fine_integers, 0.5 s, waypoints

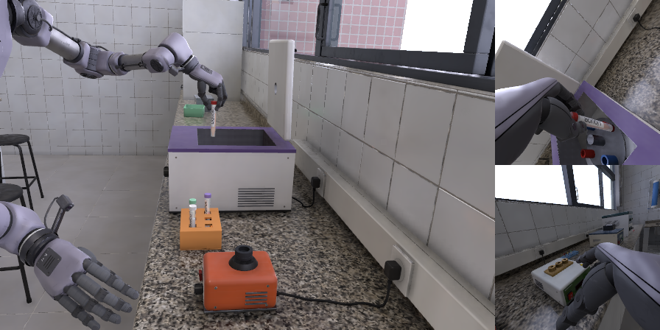R 502 -227 990, 73 27 -63, 54 -80 28, 96, tips 15 -12 123, 26 105 124, 5 106 125, -16 106 122, -40 102 103. L 492 525 1185, 9 28 -96, -99 -3 -10, 9, tips 15 -34 124, 21 -58 126, 5 -59 125, -12 -42 56, -28 -40 51. Base. Camera 770 -778 1391, -11 95 -29, 99 13 4
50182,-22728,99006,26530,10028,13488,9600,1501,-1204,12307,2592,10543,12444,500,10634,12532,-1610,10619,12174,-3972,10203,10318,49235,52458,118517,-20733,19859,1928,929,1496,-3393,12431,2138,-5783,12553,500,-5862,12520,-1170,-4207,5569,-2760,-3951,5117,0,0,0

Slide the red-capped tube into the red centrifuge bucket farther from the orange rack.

50192,-22765,99031,26522,10015,13480,9600,1499,-1201,12307,2592,10539,12445,500,10631,12533,-1610,10615,12175,-3972,10200,10320,51577,69506,116286,-22865,17885,2342,0,1599,-4293,12160,2124,-5265,12369,500,-5506,12387,-1158,-4211,5561,-2737,-3958,5110,4,18,1
